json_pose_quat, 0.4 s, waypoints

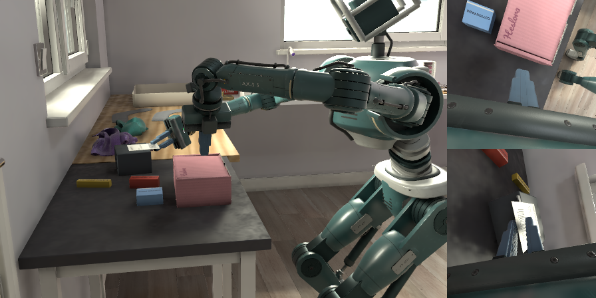R 680 -233 77, 78 54 -30, 34 4 94, 15. L 559 186 169, 4 -37 -93, -99 -12 1, 0. Base. Camera 666 1312 480, -13 -96 -26, -99 14 -1
{"right": {"position": [0.680, -0.233, 0.077], "rotation": [0.230, 0.432, 0.682, 0.543], "gripper": 0.015}, "left": {"position": [0.559, 0.186, 0.169], "rotation": [0.128, 0.734, -0.652, 0.139], "gripper": 0.000}, "base": [0.000, 0.000, 0.000]}

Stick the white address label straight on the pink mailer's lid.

{"right": {"position": [0.680, -0.234, 0.080], "gripper": 0.008}, "left": {"position": [0.558, 0.186, 0.168]}}
